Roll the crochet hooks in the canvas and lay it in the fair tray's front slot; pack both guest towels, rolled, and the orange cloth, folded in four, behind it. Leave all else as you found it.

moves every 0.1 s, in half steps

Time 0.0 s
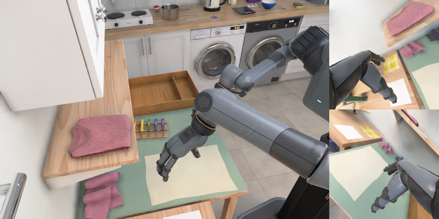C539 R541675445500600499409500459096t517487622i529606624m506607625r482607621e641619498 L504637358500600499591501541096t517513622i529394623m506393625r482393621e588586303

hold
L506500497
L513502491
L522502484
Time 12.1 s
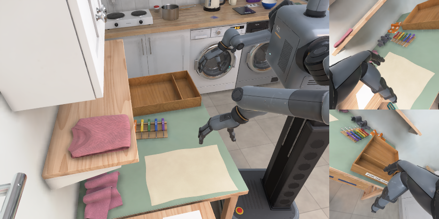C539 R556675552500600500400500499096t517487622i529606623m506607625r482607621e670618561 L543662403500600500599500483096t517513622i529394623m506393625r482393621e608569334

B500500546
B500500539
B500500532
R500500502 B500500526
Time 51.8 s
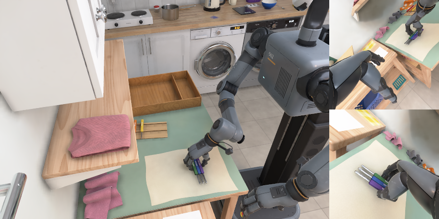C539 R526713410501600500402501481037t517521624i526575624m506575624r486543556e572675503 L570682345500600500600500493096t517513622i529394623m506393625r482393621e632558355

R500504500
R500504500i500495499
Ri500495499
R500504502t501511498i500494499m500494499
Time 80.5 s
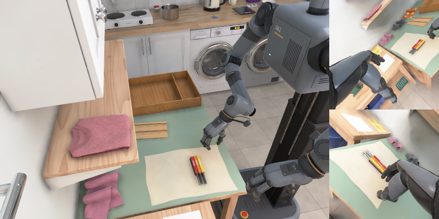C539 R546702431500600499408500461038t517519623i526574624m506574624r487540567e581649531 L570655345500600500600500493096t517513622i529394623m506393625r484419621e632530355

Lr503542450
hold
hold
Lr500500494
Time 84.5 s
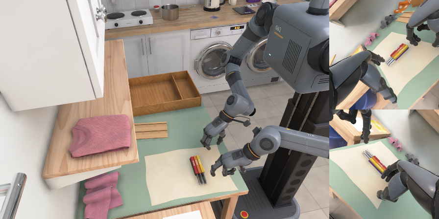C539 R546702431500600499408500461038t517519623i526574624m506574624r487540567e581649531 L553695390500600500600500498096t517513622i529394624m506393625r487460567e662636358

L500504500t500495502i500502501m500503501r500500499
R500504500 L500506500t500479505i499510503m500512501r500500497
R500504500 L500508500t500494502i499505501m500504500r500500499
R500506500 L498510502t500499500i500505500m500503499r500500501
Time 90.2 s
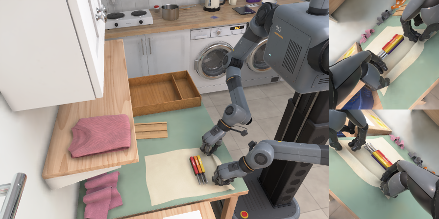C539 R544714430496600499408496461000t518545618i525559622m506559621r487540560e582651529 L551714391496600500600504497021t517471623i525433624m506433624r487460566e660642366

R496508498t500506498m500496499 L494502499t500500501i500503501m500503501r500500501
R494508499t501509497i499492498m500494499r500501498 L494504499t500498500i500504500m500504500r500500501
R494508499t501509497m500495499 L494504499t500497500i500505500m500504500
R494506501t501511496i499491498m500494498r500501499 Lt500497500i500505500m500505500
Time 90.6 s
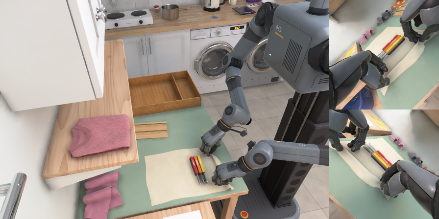C539 R543714430496600498408496461000t518544619i525558623m506557622r487541557e582651528 L550714391496600500600504497015t517470623i525438625m506438624r487460567e659643366

R494506501t501512496m500494498r500501499 L496504498t500497500
R494508501t502513495i499490497r500501499 L496504500t500497500i500505500m500504500
R494508501t502514494i499490496m500493497r500501499 L494504501t500497500
R494506501t502515494i499489496 L494504499t500497500i499505500m500505500
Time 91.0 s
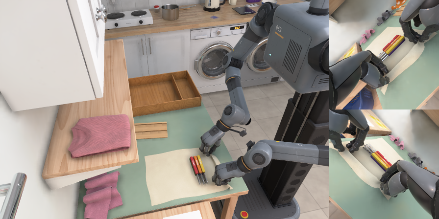C539 R543714429496600498408496461000t518544620i524558624m506556622r486542556e581651528 L550714391496600500600504497008t516467623i524443625m506443624r487460567e659643366

R494506499 L494504499t500496500i499505500m500505500
Rm500493497 Li499506500m500505500
Ri499488496m500492496 Lt500496500i499506499m500505500
Lt500496500i499506499m500505500
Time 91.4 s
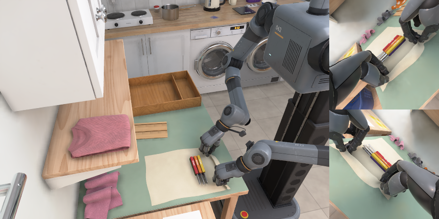C539 R542714429496600498408496461000t518544620i524558624m506556623r486542556e581651527 L549714391496600500600504497000t516464624i524448625m506449625r487460567e658643366

L498506500t500496500m500505500
Lt501493498i500505498m500504498r500500499
Rt502516493 Lt502482494i499511496m500509495r500500497
L500506498t504472489i499516494m500513492
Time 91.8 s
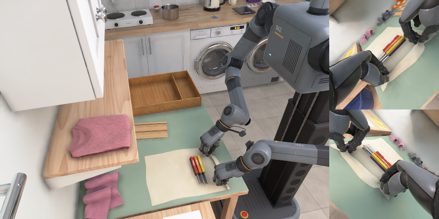C539 R542714429496600498408496461000t518544620i524558624m506556623r486542556e581651527 L549714391496600500600504497000t516464624i524449625m506450625r487460565e658644366

Lt504472488r500500497
Rm500492496 Lr500500497
Lr500500497
Lr500500497
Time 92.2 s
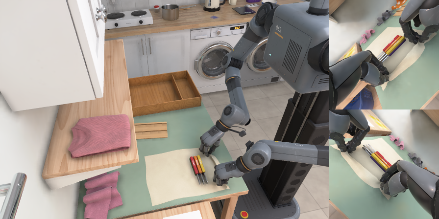C539 R542714429496600498408496461000t518544620i524558624m506556623r486542556e581651527 L549714391496600500600504497000t517463624i524449625m506451625r487460561e658643366

Lr500500497
hold
R498506502502500498500 L500504500r500499498
R496504502 L500502500500500498500r500499498
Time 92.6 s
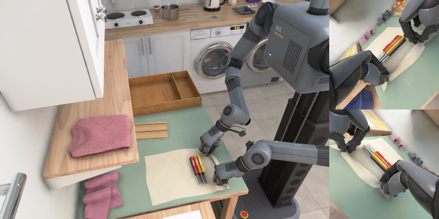C539 R542714429497600499408496461000t518544620i524558624m506556623r486542556e581651527 L549714391496600500600504497000t517463624i524449625m506451625r487459558e658643366

R496500500502500496500 L498498498500500496500
R496496500501500494500i499487495 L498494498500500496500i499516493r500499499
R494492501501500494500 L496492500499498494500
R494488501503500494500 L496488500501498494500r500499499
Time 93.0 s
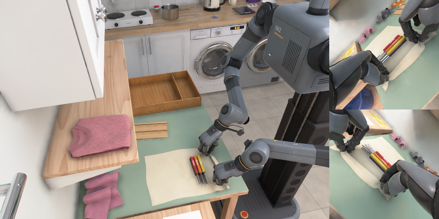C539 R541713429501600500408501461000t517544620i524558624m506556623r486542556e580650527 L548712391500600500600500498000t517462624i524449625m506451625r487458557e656643364

R494486499503500492500 L496486500501500492500
R492484497503500492500 L494486499501500490500
R492486497503500490500 L492488499501500490500
R492488497501500490500 L490490499503500490500
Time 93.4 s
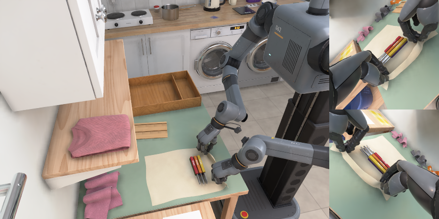C539 R540710429507600502408507461000t517544620i524558624m506556623r486542556e578649526 L547710390506600501600494498000t517462624i524449625m506451625r486458556e652643361

R492492499501500490500 L492490499503500490500
R492492499503500490500 L492490499501500490500
R492490499503500490500 L492492499501500490500
R492490499503500490500 L492492499503500490500
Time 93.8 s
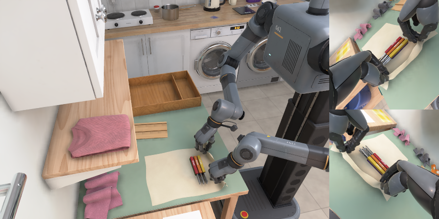C539 R538708429516599504409516461000t517544620i524558624m506556623r486542556e575649525 L546708390515599503599485498000t517462624i524449625m506451625r486458556e647643359

R492492499501500490500 L492492497503500490500
R494494499501500492500m500492496 L494492499501500492500
R494494499501500492500 L494492501501500492500
R494494499501502494500 L496494500501500494500
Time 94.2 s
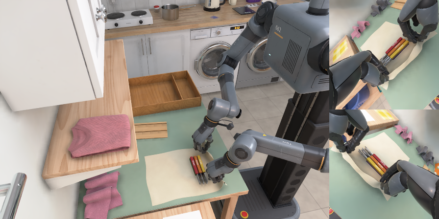C539 R537706428522597504410522462000t517544620i524558624m506556623r486542556e573648523 L544706390522598504598478498000t517462624i524449625m506451625r486458556e643643357

R496496500502500496500 L496496498502500496500
R498498500502500496500 L498498498502500496500
hold
hold
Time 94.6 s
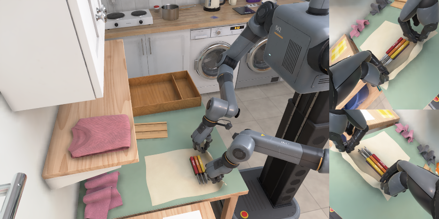C539 R537706428525597505411525462000t517544620i524558624m506556623r486542556e573647522 L544705390524597505597476498000t517462624i524449625m506451625r486458556e641643357

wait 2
R498498500500500498500 L498500500500500498500
R496498498500500496500 L494498501500500496500
R492498499501500494500 L492498501501500494500
R490498499501500492500 L492498499503500492500
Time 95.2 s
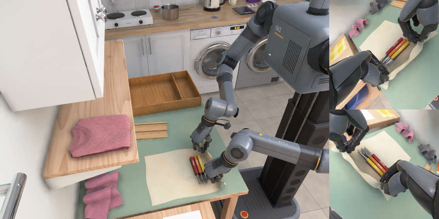C539 R536705428527596505411527462000t517544620i524558624m506556623r486542556e572647522 L543705390526596505596474497000t517462623i524449625m506451625r486458556e639643357

R490496497501500490500 L490496497503500490500
R488496497503500488500 L488496497503500486500
R484494498505500485500 L484496498502500484500
R484494498502500484500e476486484 L482496498502500484500
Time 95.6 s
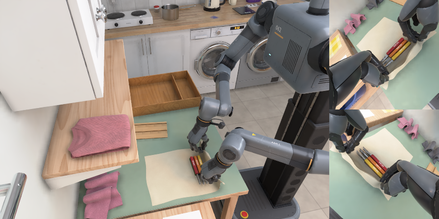C539 R533704428536593507414536463000t517544620i524558624m506556623r486542556e569646519 L541704389536593507593464497000t517462623i524449625m506451625r486458556e632643356

R484494498502500482500 L484494498504500483500
R482494498502500482500 L483494496504500481500
R483496496502500482500 L483496496502500482500
R483498496504500481500 L484498498502500482500
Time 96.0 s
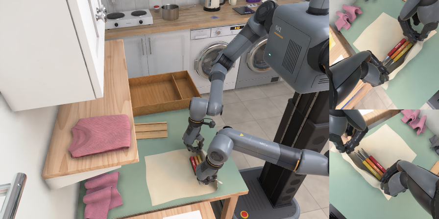C539 R530703427549587509420548464000t517544620i524558624m506556623r486542556e564643515 L537703388548587509588452496000t517462623i524449625m506451625r486458556e622643356

R483498496504500483500 L484500498504500481500
R484500498504500483500 L484500498504500483500
R484502498502500484500 L484502498504500483500
R486504499502500482500 L486504497504502481500
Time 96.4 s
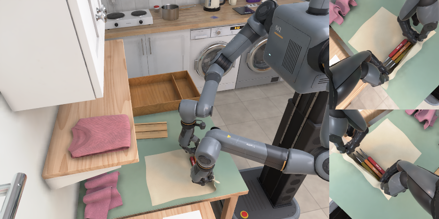C539 R527703426560579511428559465000t517544620i524558624m506556623r486542556e561640509 L534703388559580512580441494000t517462623i524449625m506451625r486458556e612643358

R486504497504500481500 L486504497502502482500
R486504497504500483500 L484504498502500484500
R485504495502500484500 L486504497504500483500
R486504497502500484500 L485504495504500481500
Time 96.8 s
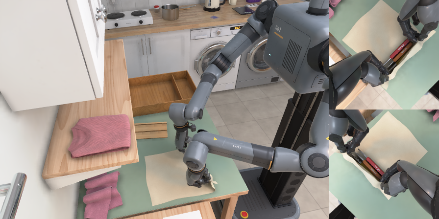C539 R524704426570570513437570467000t517544620i524558624m506556623r486542556e558637501 L531704387570570513571430492000t517462623i524449625m506451625r486458556e603641361

R486504497504500483500 L486504497502500482500
R486504497504500483500 L486504497502500484500
R488504497502500484500 L486504499503500486500
R492504499503500486500 L488504497503500488500
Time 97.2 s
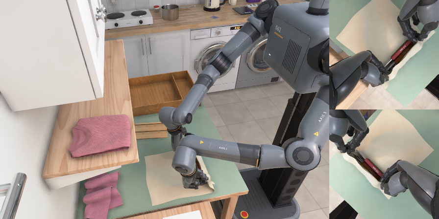C539 R521704425579560515446578469000t517544620i524558624m506556623r486542556e555631491 L528704387579560515562422491000t517462623i524449625m506451625r486458556e593639365

R494502499503500490500 L492502499503500490500
R494502499501500492500 L494500499501500490500
R494502499501500494500e494470464 L496500500501500494500
R496500498502500496500e495474470 L496500500502500496500
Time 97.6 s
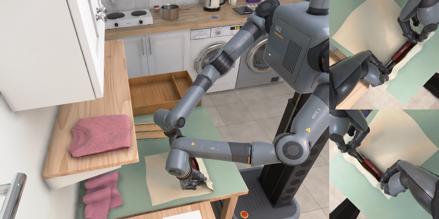C539 R520705425583554516452583470000t517544620i524558624m506556623r486542556e554625481 L527704387583554516556418489000t517462623i524449625m506451625r486458556e588637368

R496500500e498484484
Re500494496
L500500500
R500498500
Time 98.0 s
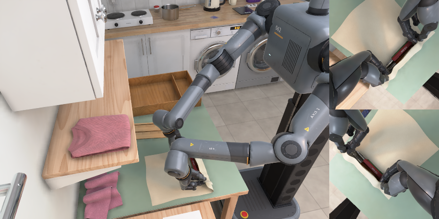C539 R519705425583553516453583470000t517544620i524558624m506556623r486542556e554623479 L527705386583553516555417489000t517462623i524449625m506451625r486458556e587637369

hold
hold
hold
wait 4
Re497512514
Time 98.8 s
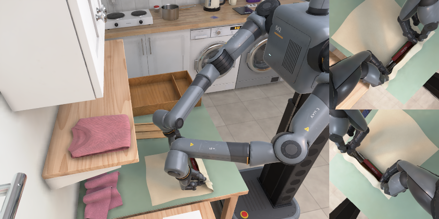C539 R519705425583553516453583470000t517544620i524558624m506556623r486542556e554623479 L527705386583553516555417489000t517462623i524449625m506451625r486458556e587637369

R500498500e495526525 L500498500e501510492
Re491534531 Le503518488
Re489536531 Le505524489
Re489538531 Le505530489
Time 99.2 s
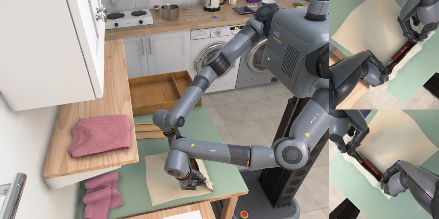C539 R519705425583553516453583470000t517544620i524558624m506556623r486542556e552629485 L527705386583553516555417489000t517462623i524449625m506451625r486458556e588641366

Re491540527 Le505532489
Re492540523 Le503534490
Re492536519 Le503532490
Re493530515 L500500500e501528492
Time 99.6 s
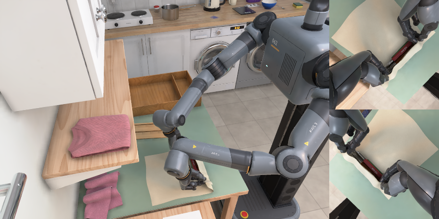C539 R519705425583553516453583470000t517544620i524558624m506556623r486542556e550638491 L527705387583553516555417489000t517462623i524449625m506451625r486458556e589648364

R500500500e495524511 Le499522494
Re497518506 Le500516496
L500500500
hold
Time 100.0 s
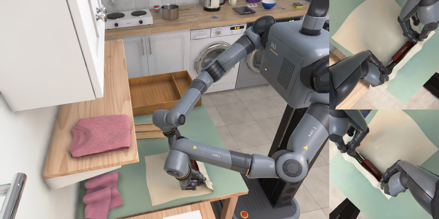C539 R519704425583553516453583470000t517544620i525558624m506556623r486542556e549642493 L527704386583553516555417489000t517462623i524449625m506451625r486458556e589652363

hold
hold
hold
R498502498 L498502500
R494502499 L494502499e491492495
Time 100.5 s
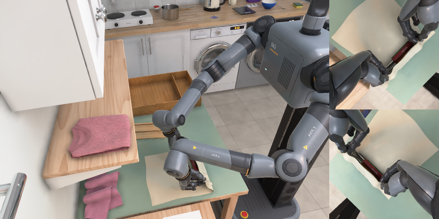C539 R519705425583553516453583470000t517544620i525558624m506556623r486542556e549642492 L526705387583553516555417489000t517462623i524449625m506451625r486458556e589651363

R490504499 L490504497e487488493
R486504497 L488504497498500500500e484488498
R486506497 L486504497e484490504
R488506497 L486506497e485492508
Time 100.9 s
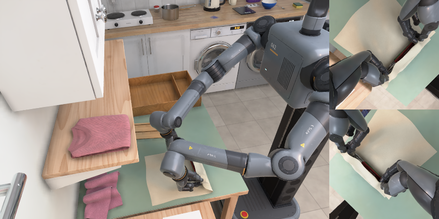C539 R516706424583553516453583470000t517544620i525558624m506556623r486542556e549640488 L524706386583553515555417490000t517462623i524449625m506451625r486458556e585649363

R488508497 L488508499
R490508497 L490508499
R492508499 L492508499
R494506499 L494506499
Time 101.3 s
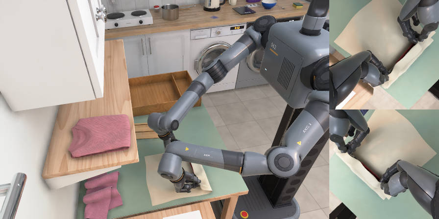C539 R514707424583553516453583470000t517544620i524558624m506556623r486542556e549637483 L521708386583553516555417490000t517462623i524449625m506451625r486458556e583648365

R496502500
hold
hold
hold
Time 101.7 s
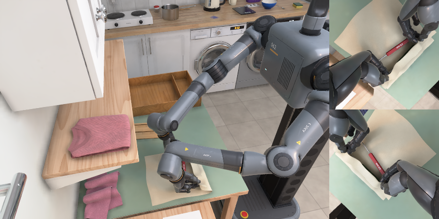C539 R514708424583553516453583470000t517544620i524558624m506556623r486542556e550636482 L521708385583553515555417490000t517462623i524449625m506451625r486458556e582648365

hold
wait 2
R500496500t502513495i499488496m500493497r500500501 L500500500
R500492500t501503499i500495498m500499499r500499504
Rt500490503i500503500m500506501r500499505
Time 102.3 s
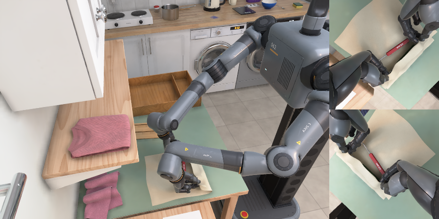C539 R513707424583553516453583470000t517544620i525558624m506557623r487542559e549636483 L521708385583553516555417490000t517462623i524449625m506451625r486458556e582648365

Rt500484503i501507500m500509501r500497507
Rt499484503m500509502r500498507
Rt499491501m500504501r500500505
Rt500497500
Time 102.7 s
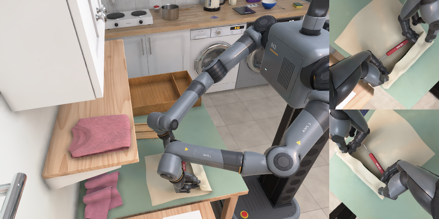C539 R513707424583553516453583470020t517528624i525565625m506565625r487540566e549636483 L521708385583553516555417490000t517462623i524449625m506451625r486458556e582648365

hold
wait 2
R496496498498500502500
R492494499498500504500t500499500i500501500m500501500
R488490499499500506500
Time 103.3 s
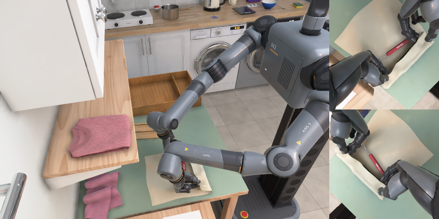C539 R513706424582554515452582469020t517528623i525565625m506565625r487541567e549636483 L521708385583553516555417490000t517462623i524449625m506451625r486458556e582648365

R485486495499498508500t500498500i500502500m500502500
R481486494497500510500
R481486494497500512500t500497500i500503500m500503500
R485488493497500514500
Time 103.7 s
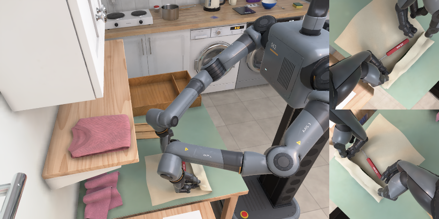C539 R508703423578561515446578468025t517526623i525568625m506567625r487541567e548636485 L521708385583553516555417490000t517462623i524449625m506451625r486458556e582648365

R491490493498500516500t500497500i500503500m500503500
R495492490498502518500
R497494490498502518500t500497500i500502500m500502500
R499496490498502518500
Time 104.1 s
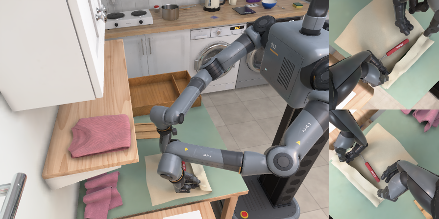C539 R507702421569571513435569467031t517523623i526571625m506571625r487541567e547638491 L521708385583553516555417490000t517462623i524449625m506451625r486458556e582648365

R499496488496502519500t500497500i500502500m500503500
R499498488496500519500i500502500m500502500
R499496490498500516500t500498500i500502500m500502500
R501498492499502514500
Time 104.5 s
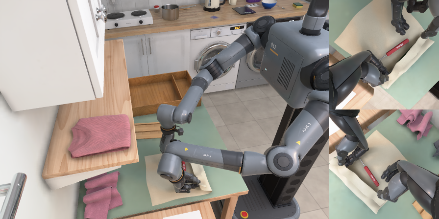C539 R506702418560579511427560466035t517521623i526573625m506573625r487541567e548641496 L521708385583553516555417490000t517462623i524449625m506451625r486458556e582648365

R499498494499502514500t500498500i500502500m500502500
R499498494497500512500m500501500
R499498494497500510500m500501500
R500498496499500506500e497498508
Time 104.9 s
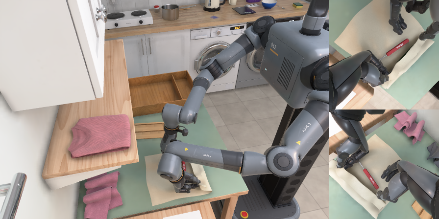C539 R506701417551586510421551466039t517519623i526575625m506575625r487541567e549643498 L521708385583553516555417490000t517462623i524449625m506451625r486458556e582648365

R500498498500500504500
hold
hold
R502500498500502502500t500499501i500501500m500501500
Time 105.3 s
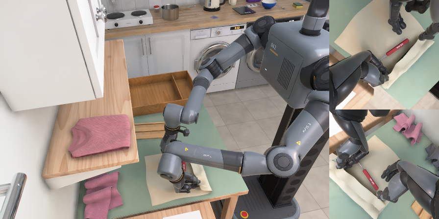C539 R505701416549586510420550466039t517519623i526575625m506575625r487541567e548642498 L521708385583553516555417490000t517462623i524449625m506451625r486458556e582648365

R506500497t500497501i500503500m500503500
R508502495500502502500t500497500
R507502493500504504500
R509502491501504506500t500496500i500504500m500504500
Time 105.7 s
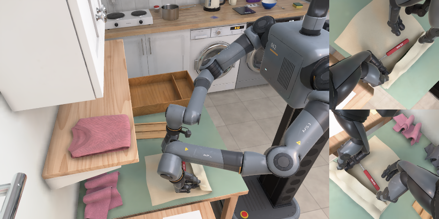C539 R507701415548587509418548468045t516516624i526577625m506578625r487541567e549643499 L521708385583553516555417490000t517462623i524449625m506451625r486458556e582648365

R511502491503504506500t500498500i500502500m500502500
R515502490503506506500t500494500i501506500m500506500
R517502488501506508500t500498500i500502500m500502500
R517502488501506508500t500493500i501506500m500506500
